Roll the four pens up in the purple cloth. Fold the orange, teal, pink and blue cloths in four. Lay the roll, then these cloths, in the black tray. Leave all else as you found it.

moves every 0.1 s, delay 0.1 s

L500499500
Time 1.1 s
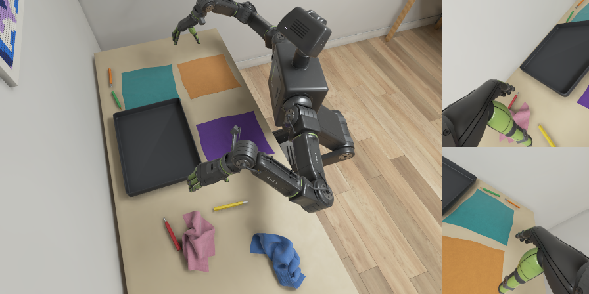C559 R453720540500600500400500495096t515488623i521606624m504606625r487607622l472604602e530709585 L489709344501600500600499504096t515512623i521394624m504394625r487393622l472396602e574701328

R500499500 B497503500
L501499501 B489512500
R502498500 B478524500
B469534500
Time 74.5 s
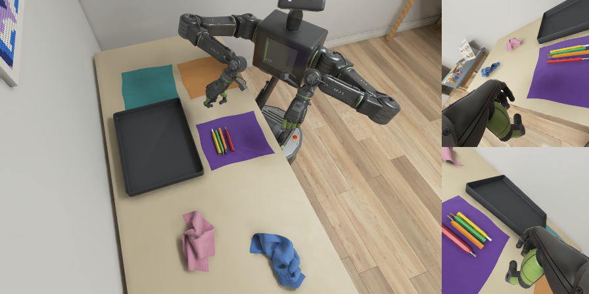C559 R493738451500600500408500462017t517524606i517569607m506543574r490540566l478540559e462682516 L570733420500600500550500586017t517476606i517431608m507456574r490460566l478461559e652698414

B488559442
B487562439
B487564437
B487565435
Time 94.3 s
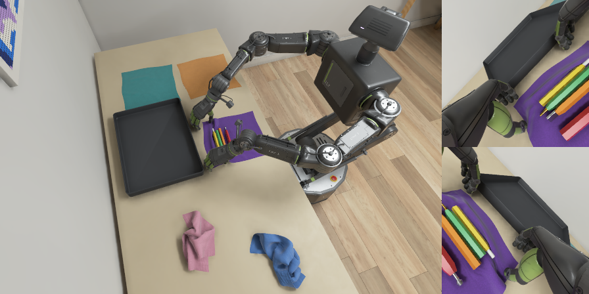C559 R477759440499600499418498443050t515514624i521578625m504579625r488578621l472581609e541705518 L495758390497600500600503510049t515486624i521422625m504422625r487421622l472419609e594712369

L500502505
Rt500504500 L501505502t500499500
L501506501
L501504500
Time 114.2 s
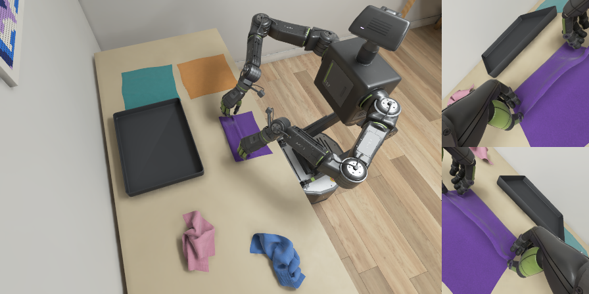C559 R511755453500600500416500446019t515530625i521564626m504564625r488564622l472566610e545698543 L529756402500600500599500512019t515470624i521436625m504436625r488436622l472434609e611709352

R503499502t500499500i500502500m500502500r500502500l500502500 L504499501t500502500i500499500m500499500r500498500l500499500
R503499502t500495500i500505500m500505500r500505500l500505500 L503499500t500505500i500495500m500495500r500495500l500495500
Rr500503500 L503499500r500497500
R502499501
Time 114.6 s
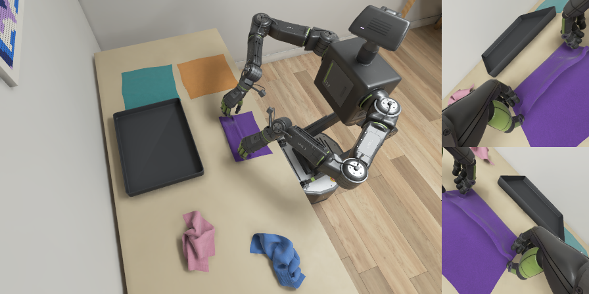C559 R512755453500600500416500446027t515526625i521568626m504568625r488569622l472571610e545698544 L530756402500600500599500512028t515474624i521432626m504432625r488431622l472430609e612709352

hold
Ll500499500
hold
hold
R500493500t500498500i500502500m500502500r500502500l500502500 L501492499
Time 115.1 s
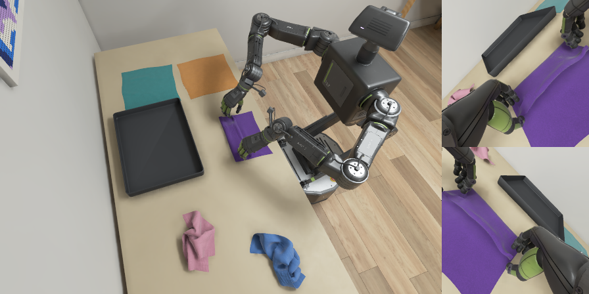C559 R512755454500600500416500446031t515524625i521570626m504570626r488571622l472572610e545698544 L530756402500600500599500512032t515476625i521430626m504430625r487429622l472427609e612709352

R500487498t500495500i500505500m500505500r500505500l500505500 L502485497
R500483493t500493500i500506500m500506500r500506500l500507500e499489492 L503479492500502501500
R500483486500501500500t500496500i500504500m500504500r500504500l500504500 L505479486500504501500
R500488478500504500500t500494500i500506500m500506500r500506500l500506500 L505484482500509503500
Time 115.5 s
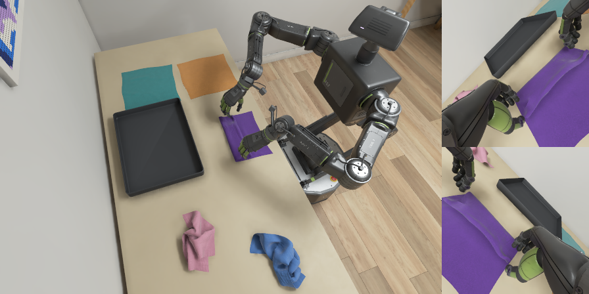C559 R512749450500600500415500447043t515518625i521576626m504576626r488576622l472578610e545694541 L531748398499600500600501509032t515476625i521430626m504430625r487429622l472427609e615706350

R502495472500506500500i500504500m500504500r500504500 L505491482500514505500
R502499471500506500500t500494500i500505500m500505500r500505500l500505500 L505496483500516506500
R502499473500506500500i500504500m500504500r500504500l501503499 L504497484500516506500
R502499476500506500500t501496500i500504500m500504500r500504500l501503500 L504498484501516506500
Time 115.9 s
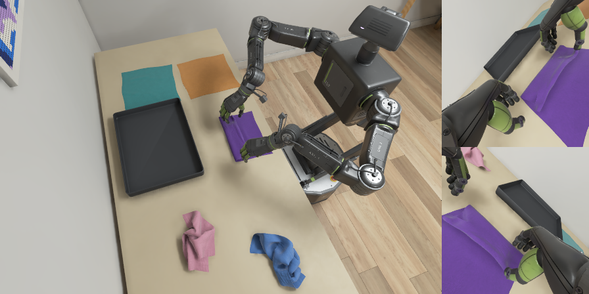C559 R512748440500600500411500453052t514513625i521580626m504581626r487581622l472583610e543693531 L532746391492600501599508489032t515476625i521430626m504430625r487429622l472427609e622707346

R502499478500506500500t501496500i500503500m500503500r500503500l500503500 L504498484501516506500
R502499481500505500500r500502500e500498475 L504498483501516507500
R502499484500504501500i500502500m500502500r500502500l500502500e501497479 L504499483501516507500
R501500487500504501500e501500482 L503500481502515507500
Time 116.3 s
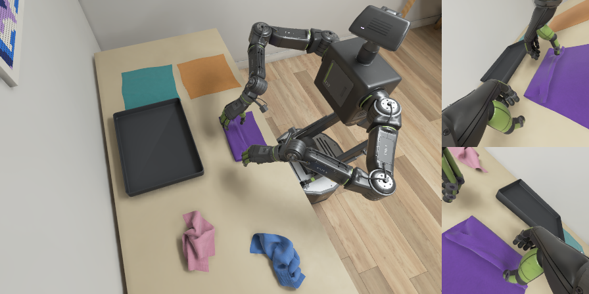C559 R513748430500600500408501461060t515509625i521584626m504584626r487585622l472587609e542693519 L533746384484599506593517466032t515476625i521430626m504430625r487429622l472427609e631709342

R501503489500504500500t500499500e501502484 L503501481503515508500
R501504490499504500500 L502501481503515508500
R500505491499503500500 L502502481504515507500
R500506493500502500500 L502503481505515507500
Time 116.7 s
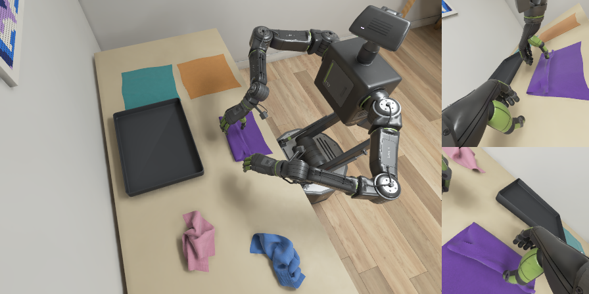C559 R513749425500600500406500466062t515508625i521585626m504585626r487586622l472588609e542693512 L534746376476596516580529448032t515476625i521430626m504430625r487429622l472427609e637713340

R500507495500502500500i500501500 L501504482505514508500
R501505498500502500500 L501503486504511507500
R501503500 L501502491503508505500
R501501501 L501500496502505502500
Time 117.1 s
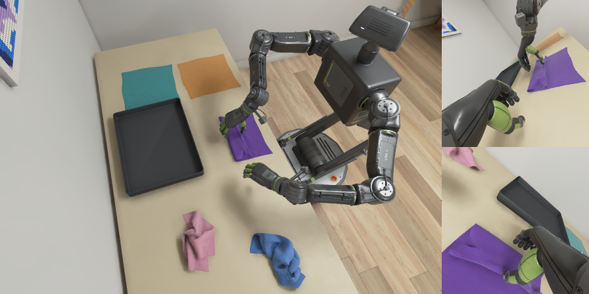C559 R513753422500600500405500469062t515508625i521586626m504585626r487586622l472588609e543695508 L534748368470591529565542436032t515476625i521430626m504430625r487429622l472427609e636720342

hold
hold
hold
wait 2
L500499502
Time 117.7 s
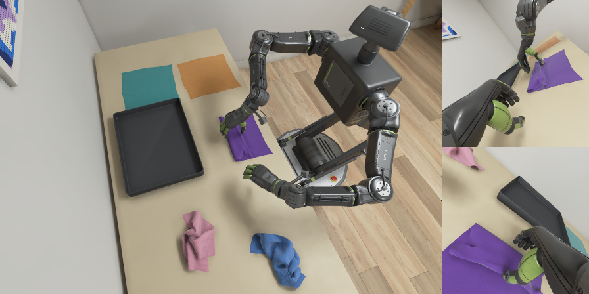C559 R513753422500600500405500469062t515508625i521586626m504585626r487586622l472588609e543695508 L534748368470591530564542436032t515476625i521430626m504430625r487429622l472427609e635721342

hold
hold
L501498502
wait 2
R500501501
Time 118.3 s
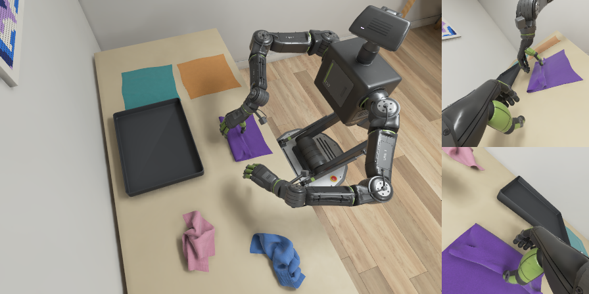C559 R513753422500600500405500469062t515508625i521586626m504585626r487586622l472588609e543695508 L534748369471591530564542436032t515476625i521430626m504430625r487429622l472427609e635721342

R500503501
R500505501
R500505501
R500506501
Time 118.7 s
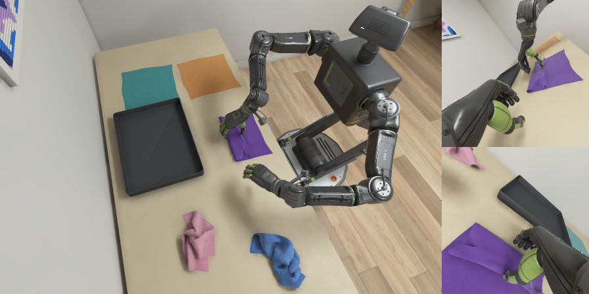C559 R513754422500600500405500469062t515508625i521586626m504585626r487586622l472588609e542696508 L534748368470591530564542436032t515476625i521430626m504430625r487429622l472427609e635721342

R500506501
R500506501
R500506501
R500505501
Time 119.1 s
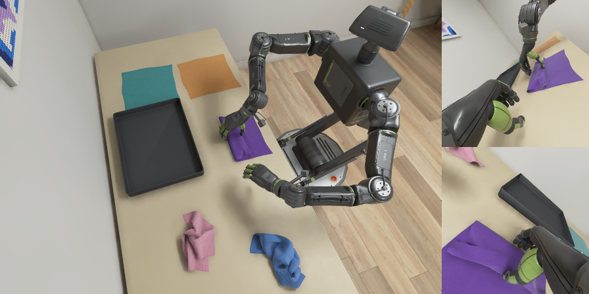C559 R512757422500600500405500469062t515508625i521586626m504585626r487586622l472588609e542698508 L534748368470591530564542436032t515476625i521430626m504430625r487429622l472427609e635721342

R500503501
R501501501
hold
hold
